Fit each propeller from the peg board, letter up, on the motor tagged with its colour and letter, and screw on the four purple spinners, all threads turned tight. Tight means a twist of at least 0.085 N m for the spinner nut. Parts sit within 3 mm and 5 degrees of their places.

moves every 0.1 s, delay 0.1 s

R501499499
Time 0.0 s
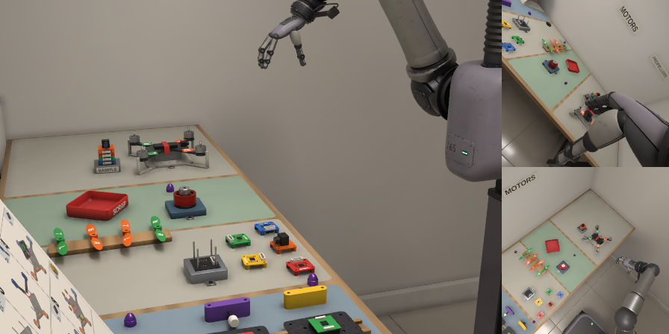C518 R521567651500600500405500469081t513490603i518589604m503590605r489590602e569512593

hold
Ri501500500r500491501
Rm501500500r500464495
Ri502500500m502500500r502447473
Rr502457456
Rr502481464
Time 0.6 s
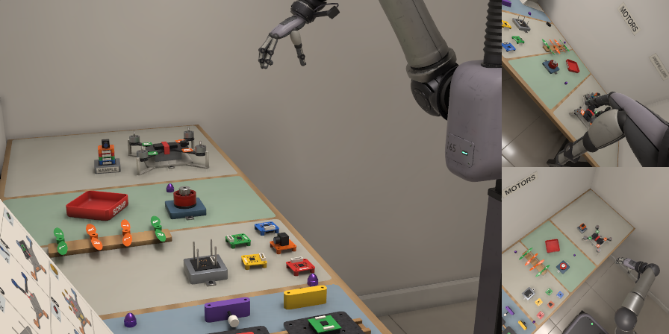C518 R521567651500600500405500469081t513490603i519589604m504590605r489553596e569512593

Rr501497482
Rr500499494
Rr500500495
R500497499
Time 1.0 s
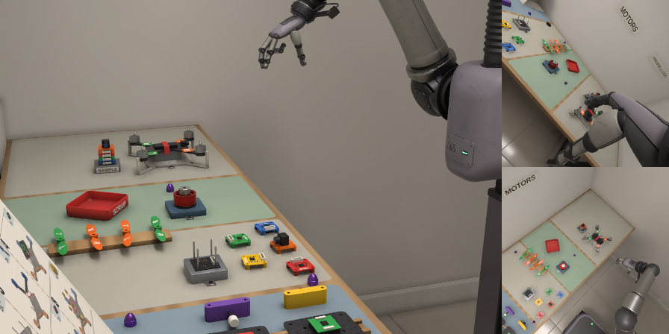C518 R521567651500600500405500469081t513489603i520589604m505590605r492533559e569512593

R500491499e500492500
R500483499e500483500
R501473499e500475500
R501466499e501471500
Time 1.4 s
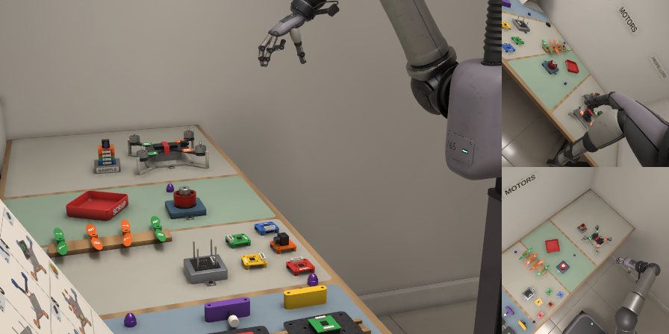C518 R521565651500600500405500469081t513489603i520589604m505590605r491533555e569510593

R501465499e501470500
R500467499e501470500
R500469499e500471501
R500471499e500471500
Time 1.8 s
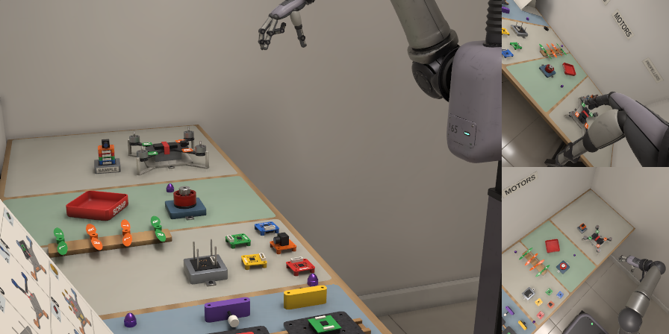C518 R521555651500600500405500469081t513489603i520589604m505590605r491533555e569501593

R501471499e500471500
R501471499e500471500
R501474499e499472500
R501480499e498474500
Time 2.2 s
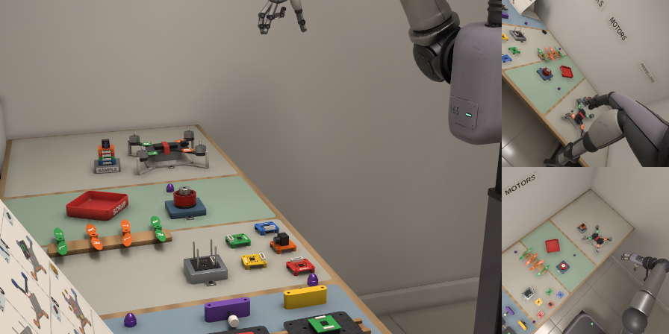C518 R521545651500600500405500469081t513489603i520589604m505590605r491533555e569492593

hold
hold
hold
R500498499
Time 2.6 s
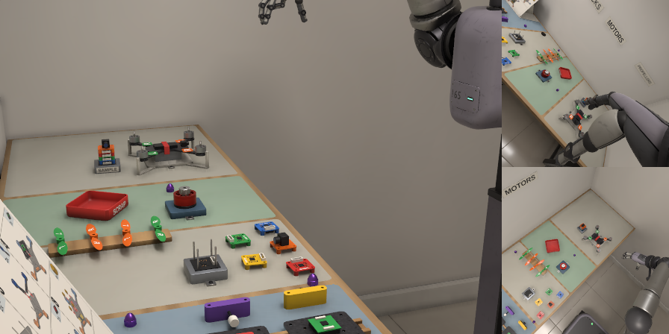C518 R521541651500600500405500469081t513489603i520589604m505590605r491533555e568485593

hold
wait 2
B502500502
B510500512
B524500529
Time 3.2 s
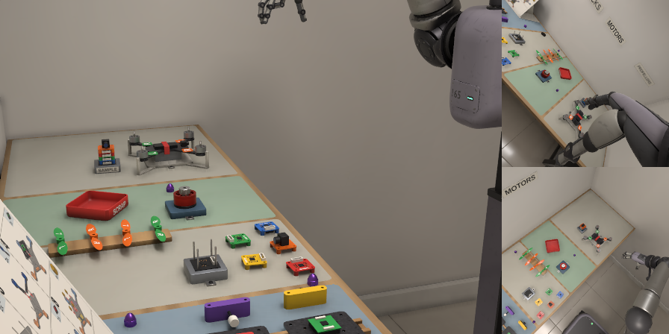C518 R520541650500600500405500468081t513489603i520589604m505590605r491533555e568485593

B538500546
B549501558
B555501565
B555502565
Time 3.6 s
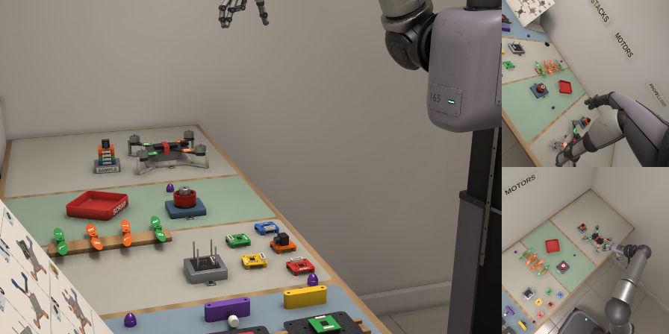C518 R493541627500600500411500455081t513489603i520589604m505590605r491533555e552485580

B549501560
B540501549
B527500533
B512501515
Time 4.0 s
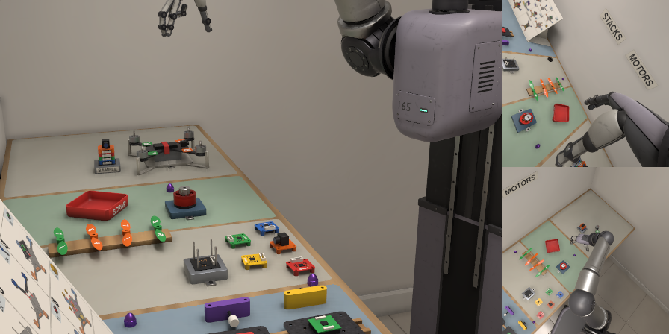C518 R467541596500600500419500441081t513489603i520589604m505590605r491533555e532485558

hold
hold
hold
hold
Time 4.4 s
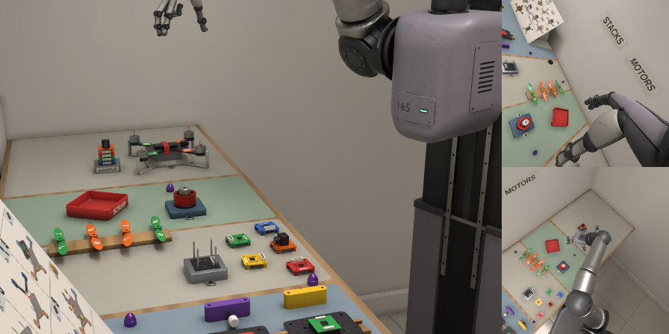C518 R467540595500600500420500440081t513489603i520589604m505590605r491533555e530485555

hold
hold
hold
hold
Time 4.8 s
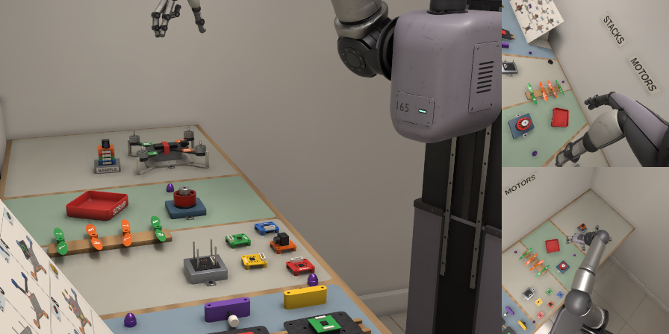C518 R466541594500600500420500440081t513489603i520589604m505590605r491533555e530485554

hold
hold
R492500488t500507501i500492501m500493500
R483501477500501500500t500512501m500488500
R470504460500502500500t500508501e492512479
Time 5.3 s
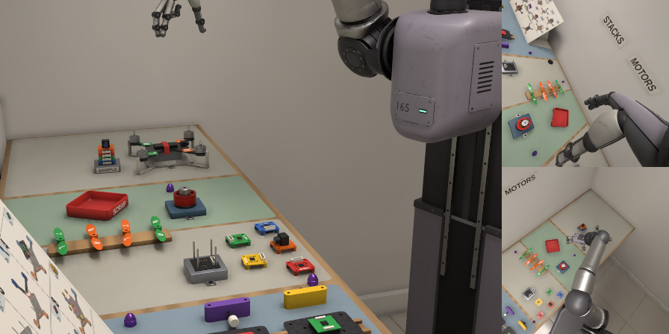C518 R466541593500600500420500440081t513491604i520587605m505588605r491533555e530485554

R460508447500503500500t500505500i500495500m500495500e488517473
R453514439500504500500t500505500m500498500e485522470
R450520436500505500500t500517501i500491501m500493500r500501498e484525471
R451526437500506500500t499500500i500499500m500499500r500501500e482528473
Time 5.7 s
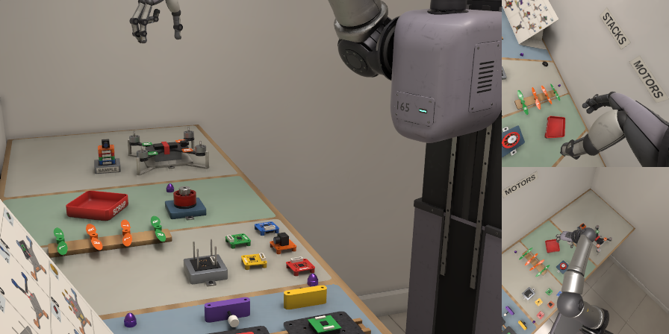C518 R454543580500600500418500442064t513501605i520578605m505578605r491533555e526490547

R452532438500506501500t500496500m500501500r500500501e481530475
R455538440500506501500t500492499e480532476
R456544442500506501500e479535479
R459550446499507501500i500501500e478538481
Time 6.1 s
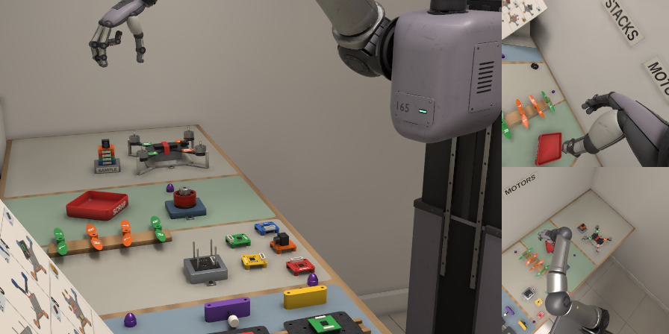C518 R439552561501600501415501447062t512502605i520577605m505577605r491534556e521499539

R461555450499507501500
R465560454499507501500
R468565458500507501500
R472569463500507501500e479548491
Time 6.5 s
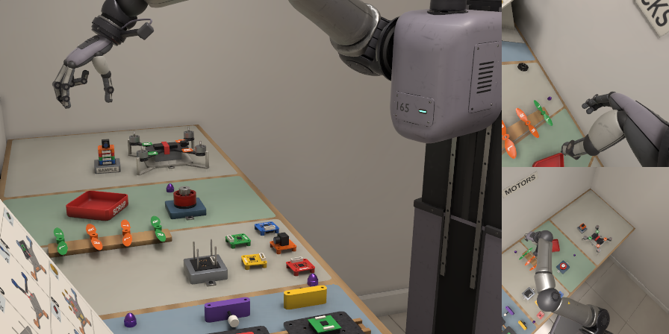C518 R425569544501600500411501453064t512501604i520578605m505577605r491534556e513511533

R476573468500506501500e478551494
R480577474500506501500e480552497
R484579479500505501500e482552501
R490575486500504501500e483549504
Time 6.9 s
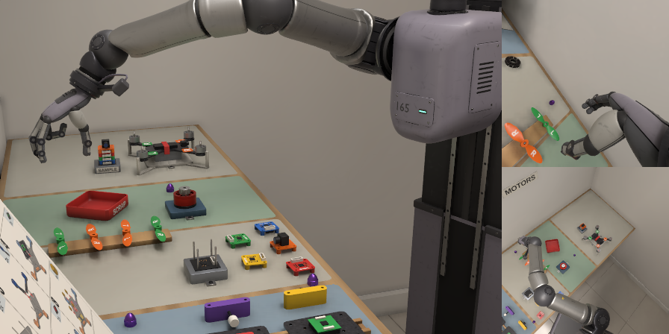C518 R417591533500600500408501460064t512501604i520578605m505577605r491534556e507526531

R494567492500503501500e487544506
R498550496
R500533498
R501517499
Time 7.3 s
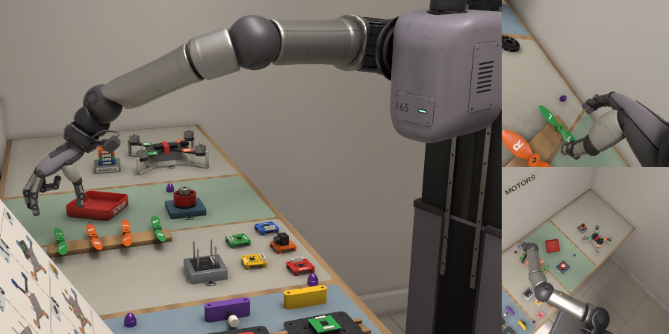C518 R414613530500600500407500463064t512501604i520578605m505577605r491534556e502540533

R501508500
R501502500500500500500
hold
hold
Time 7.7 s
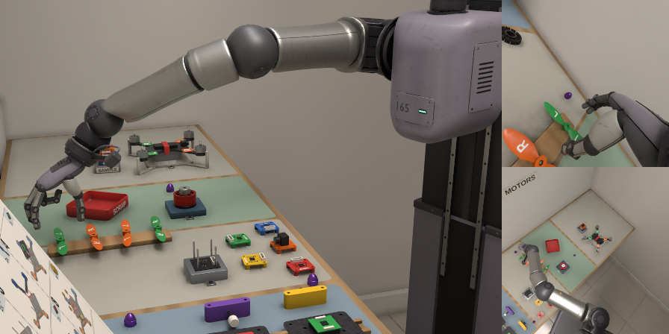C518 R413618529500600500407500463064t512501604i520578605m505577605r491534556e502543533

hold
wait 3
R503498500
hold
hold
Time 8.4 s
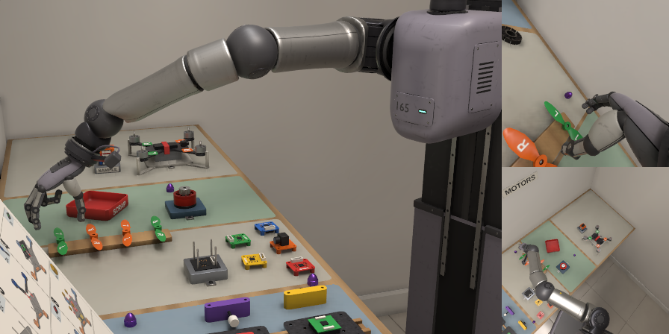C518 R414618530500600500407500463064t512501604i520578605m505577605r491534556e502543533

R502498499
hold
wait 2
Re499497502
Re495489508
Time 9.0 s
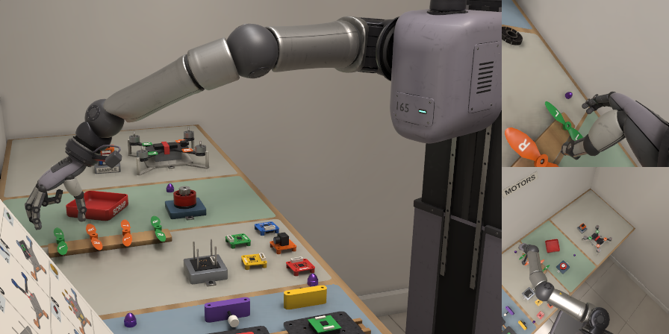C518 R414618529500600500407500463064t512501604i520578605m505577605r491534556e502543533

Re491482515
Re491478519
R501498500e490479522
Re491481523
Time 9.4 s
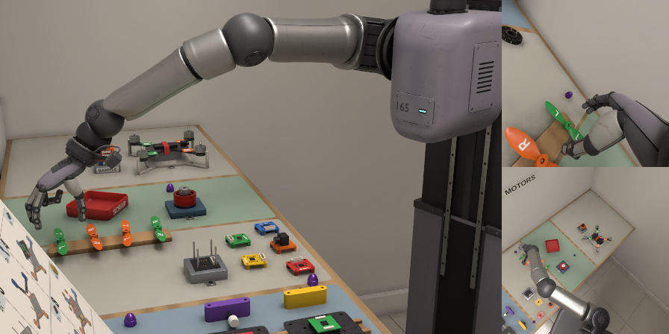C518 R414618530500600500407500464064t512501604i520578605m505577605r491534556e500539537

Re490484524
Re491487523
Re494490519
hold
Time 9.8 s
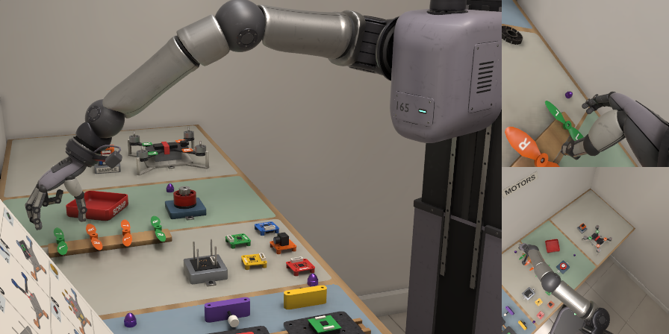C518 R414618530500600500407500464064t512501604i520578605m505577605r491534556e496533545

R501498499
hold
hold
hold
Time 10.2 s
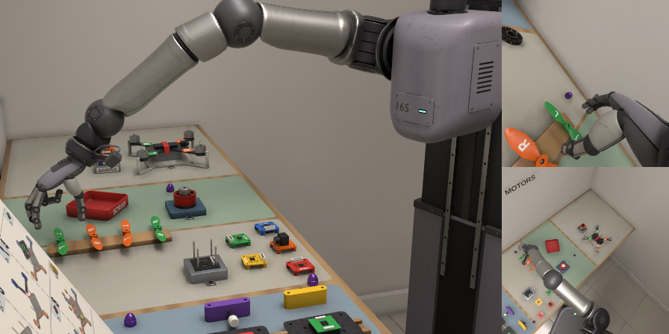C518 R414618529500600500407500463064t512501604i520578605m505577605r491534556e496532547

R501505500t500503500i500498500m500498500
R500512499t500512500i500490500m500489500
R500519499t500513500i500489500m500488500
R500521499t500512500i500489500m500488500
R500519499t500511500i500489500m500488500
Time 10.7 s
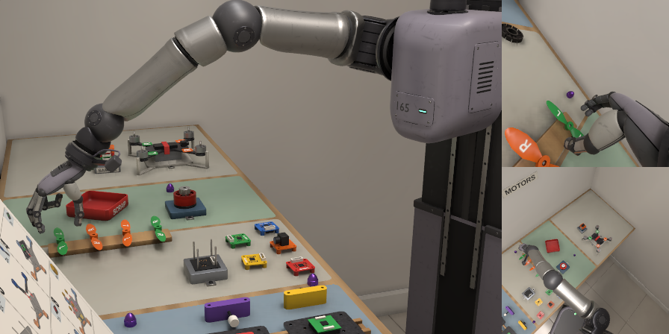C518 R414621529500600500407500463046t513510604i520569606m505568605r491534556e495535547

R501515500t500510500i500488500m500488500
R501509500t500510500i500487500m500487500
Rt500510500i500494500m500494500
R501501499t500504500i500494500m500495500
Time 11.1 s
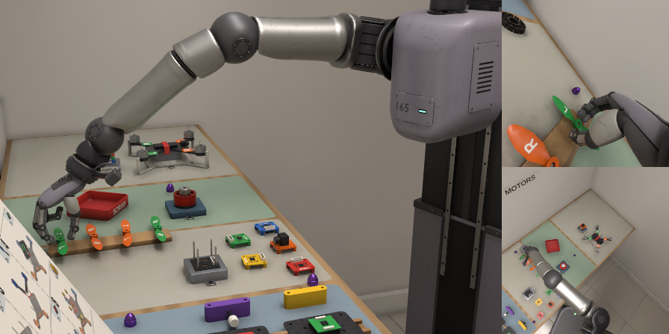C518 R413626529500600500407500464020t513522605i520555606m505554606r491534556e494539547

Rt500504500
Rt500502499i500497499m500498499r500500499
R501498500t501507498i499496498m500496498r500500498
R501491500t501506498i499497499m500497498r500500497
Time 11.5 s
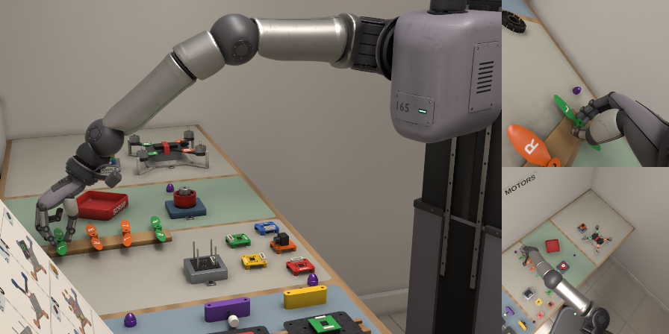C518 R413627529500600500407500463010t513527605i520550606m505550606r491534556e494540547

R501482500t501507498i499496499m500496499
R502468500r500500498
R502455499r500500498
R502444500t500507498r500500498
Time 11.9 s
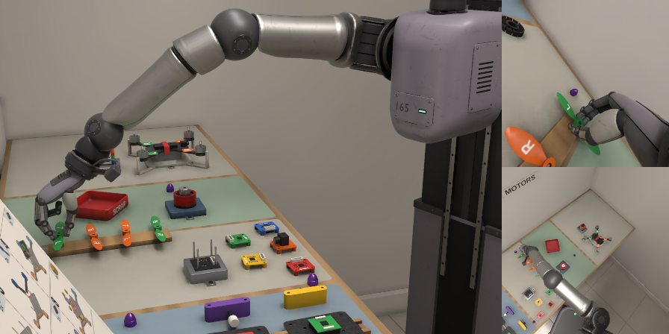C518 R413623529500600500407500463009t513528604i520550605m505548605r491534553e495537547

R502438500r500500498
R501443500r500500498
R501454501r500501498
R501470500r500501498
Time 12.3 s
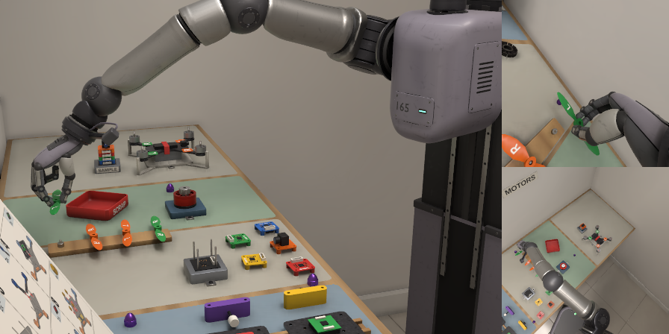C518 R413605529500600500407500463008t513528604i520550605m505548605r491534550e499525546

Ri500495498r500501498
Rt500508497m500496498
Rr500501499
Ri499496499
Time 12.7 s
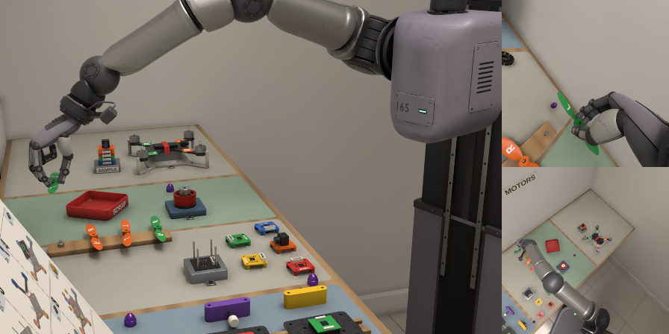C518 R413598529500600500407500464008t513528604i520549605m505548605r491535548e500521545

hold
R502499500t500509498 B500499499
B499495491
B497486475
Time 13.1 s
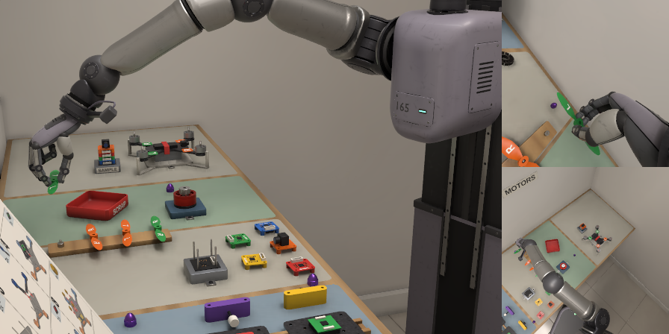C518 R413598529500600500407500464008t513528604i520550605m506548605r491536547e500521545

B494477458
B492469444
B491464436
B491462433
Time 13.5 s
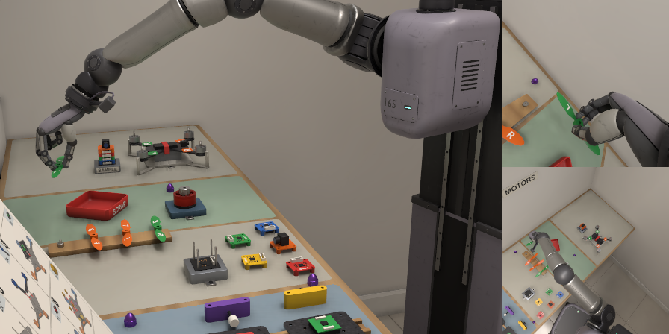C518 R409598558500600501403500474008t513528604i520550605m506548605r491536547e497520564

B492465437
B493470445
B494477458
B496486474
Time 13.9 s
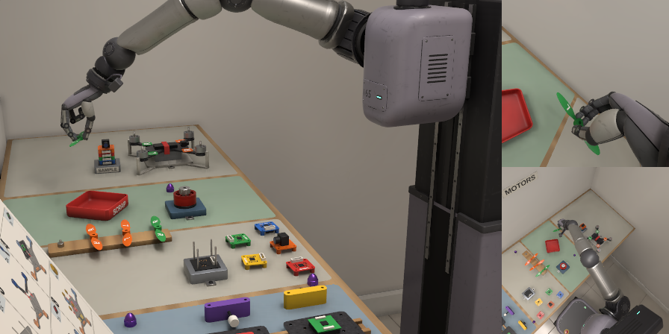C518 R407599608500600500400500492008t513528604i520550605m506548605r491536547e495520597

hold
hold
hold
hold
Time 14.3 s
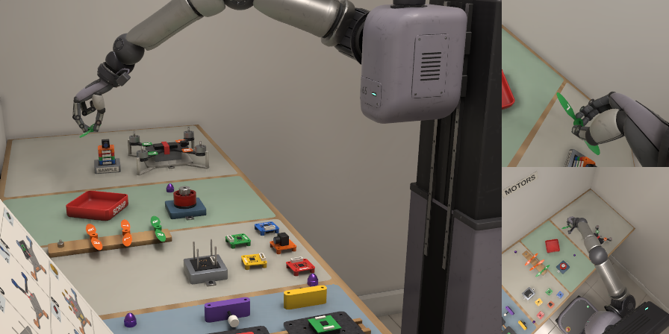C518 R409598619500600500400500497008t513528604i520550605m506548605r491536547e496520605

hold
hold
hold
R501498498
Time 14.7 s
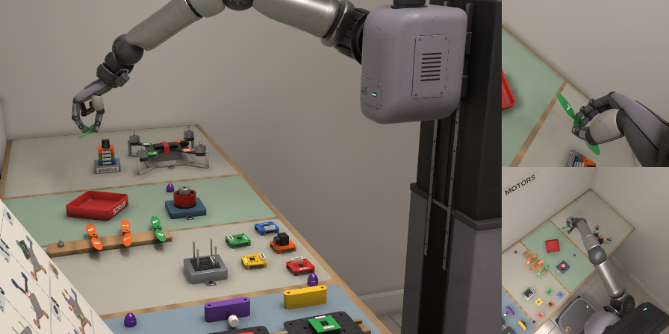C518 R408598619500600500400500497008t513528604i520550605m506548605r491536547e496521605

hold
hold
hold
R511499509500496500500
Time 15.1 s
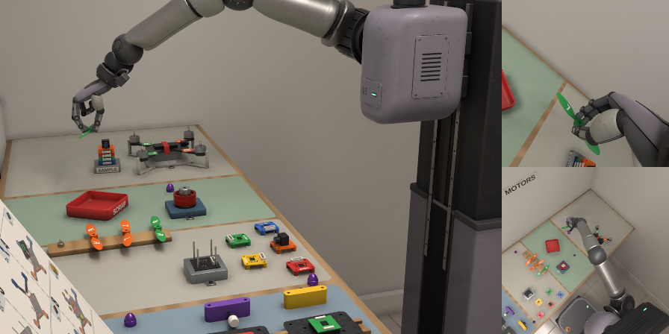C518 R408598619500600500400500497008t513528604i520550605m506548605r491536547e496521605

R522499520500491500500
R536498534500482500500
R546499542500473500500
R551503546499466500500
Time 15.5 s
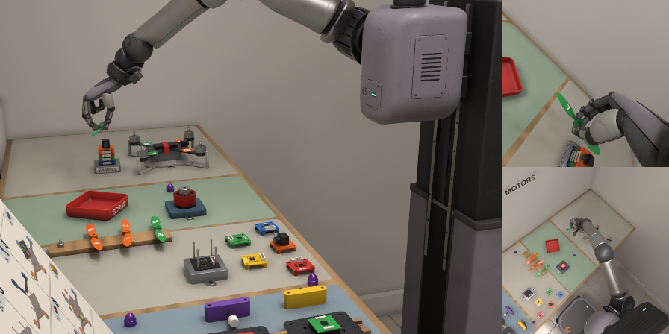C518 R415598626500600501401500486008t513528604i520550605m506548605r491536547e497516612

R551509544499463500500
R544522537499465501500e516510562
R534533529500471501500e508522546
R521534518500481500500e501525529
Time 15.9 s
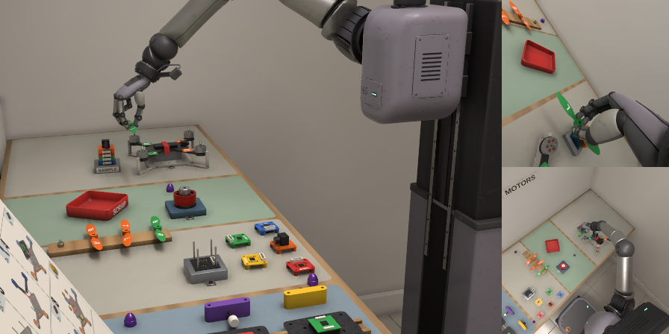C518 R430602640500600500413500451008t513528604i520550605m506548605r491536547e505512636

R511528509e498521517
R505516503500495500500e497513508
R503508500e498507503
Re499504502
